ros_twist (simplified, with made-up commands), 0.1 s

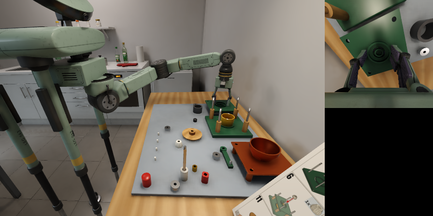R 821 165 70, 0 0 -100, -92 38 0, 61. Base. Camera 551 -617 429, -7 89 -45, 100 6 -4

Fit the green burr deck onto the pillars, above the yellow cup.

twist: {linear: {x: -0.002, y: 0.007, z: 0.184}, angular: {x: 0.00, y: 0.00, z: 0.00}}
gripper: {position: 0.053}
cmd_vel: {linear: {x: 0.000, y: 0.000}, angular: {z: 0.00}}
